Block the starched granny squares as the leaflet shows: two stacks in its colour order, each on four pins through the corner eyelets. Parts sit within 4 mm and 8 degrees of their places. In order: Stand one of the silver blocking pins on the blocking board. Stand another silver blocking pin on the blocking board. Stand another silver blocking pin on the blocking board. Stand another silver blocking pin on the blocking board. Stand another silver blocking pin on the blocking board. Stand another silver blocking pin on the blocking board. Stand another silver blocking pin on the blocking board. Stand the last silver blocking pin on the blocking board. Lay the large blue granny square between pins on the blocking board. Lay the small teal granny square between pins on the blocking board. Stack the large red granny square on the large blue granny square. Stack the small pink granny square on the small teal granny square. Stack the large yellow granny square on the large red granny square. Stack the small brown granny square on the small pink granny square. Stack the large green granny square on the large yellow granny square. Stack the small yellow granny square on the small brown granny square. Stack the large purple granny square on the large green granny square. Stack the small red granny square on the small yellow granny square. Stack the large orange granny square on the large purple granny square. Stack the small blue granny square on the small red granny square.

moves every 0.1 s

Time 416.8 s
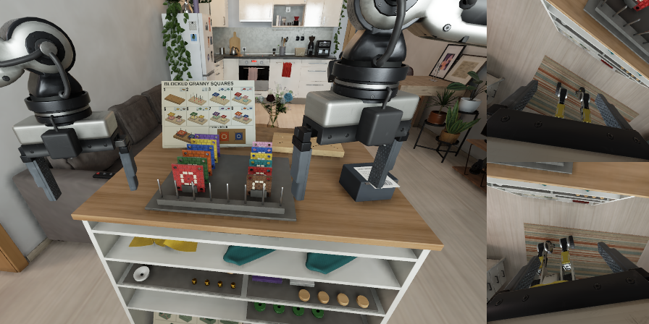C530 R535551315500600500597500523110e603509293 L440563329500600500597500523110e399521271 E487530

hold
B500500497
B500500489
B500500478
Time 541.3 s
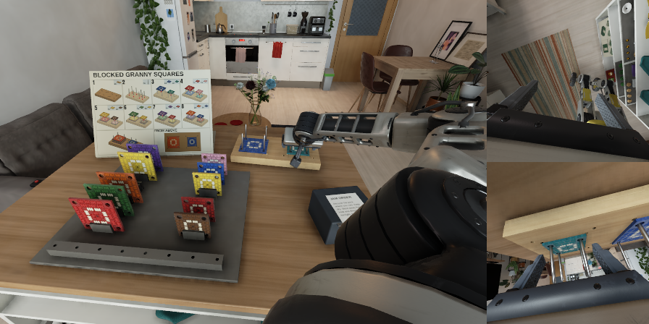C534 R551603422512569572401500517090e586545328 L403558200500600500560500580110e414532135 E447534

R498457495
R492454492499496496500
R483460487498491491500
R468473479497484483500
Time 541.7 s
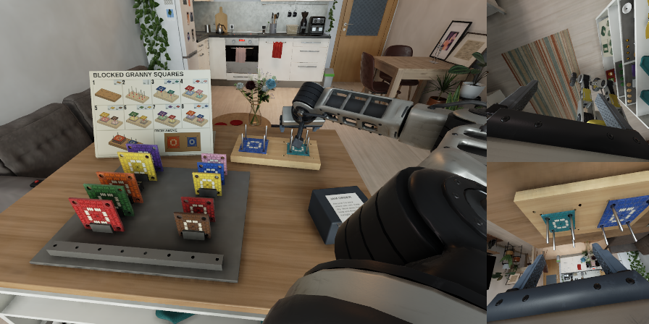C534 R545583417512569572401510507090e588545325 L403558200500600500560500580110e413532135 E447534

R455485472496477477500
R448493469496474473500
R447498468495472472500
R447501468495472472500
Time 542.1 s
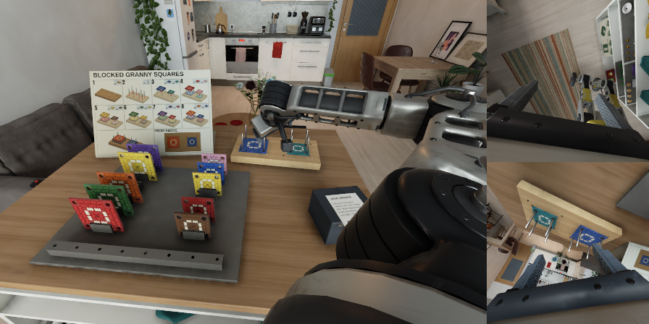C534 R523581404511569571418547467090e583541331 L403558200500600500560500580110e414532135 E447534

R447501469495472472500
R447501469495472472500
R447501468495472472500
R447500468496472472500e456489521
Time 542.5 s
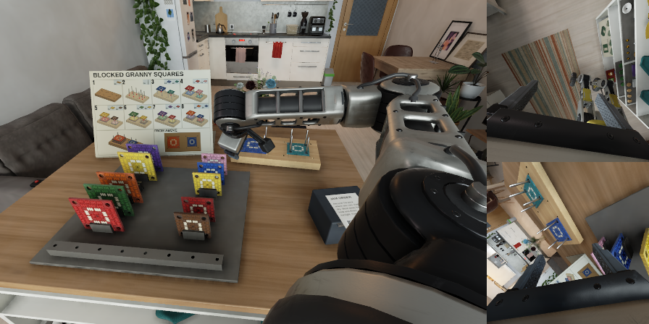C534 R499581390510569571466570437090e568538342 L403558200500600500560500580110e413532135 E447534

R448500468496472473520e451487519
R448500468496472473500e448486516
R448500468496472472500e445486512
R447500468496471472500
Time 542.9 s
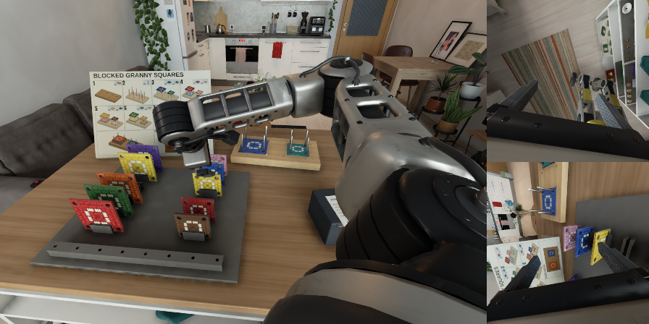C534 R479581377509569572518570430110e545532349 L403559200500600500560500580110e414532135 E447534

R447500468496472472500
R448500468496472473500
R448501468496471473500
R448500468496471472500
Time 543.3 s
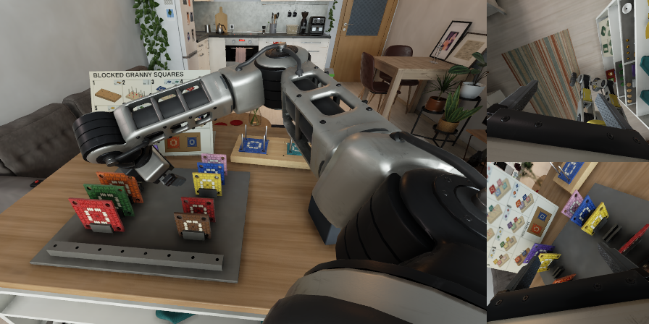C534 R453581361508570571576542451110e518527347 L403559200500600500560500580110e413532135 E447534

R447500468496472472500
R447500468497473474500
R448501469497474477500
R452504471498481483500
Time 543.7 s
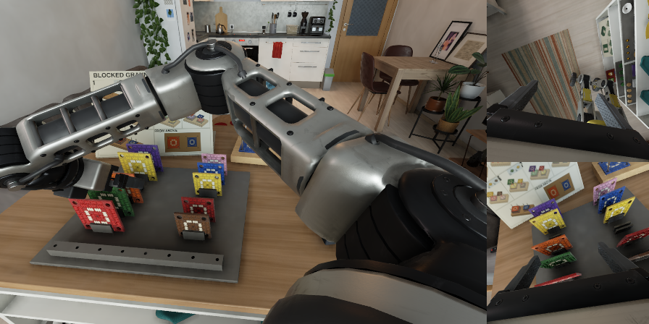C534 R430581348507571570599506484110e494525337 L403559200500600500560500580110e414532135 E447534

R459508475499489490500
R473511483
R487511492500498500500
R496507498
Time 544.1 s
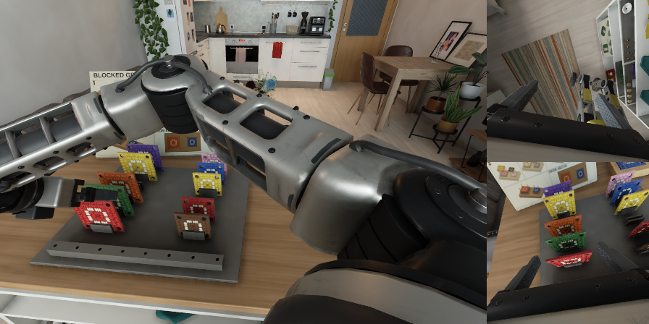C534 R420586341506570571600500491110e482528328 L403559200500600500560500580110e414532135 E447534

R499503500
hold
hold
hold
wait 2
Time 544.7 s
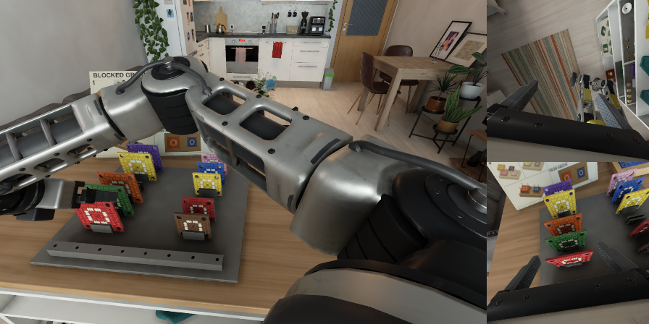C534 R420586341506571571600501491110e482529328 L403559200500600500560500580110e414532135 E447534

R500505500
R500511500
R499517500499501499500
R499518500
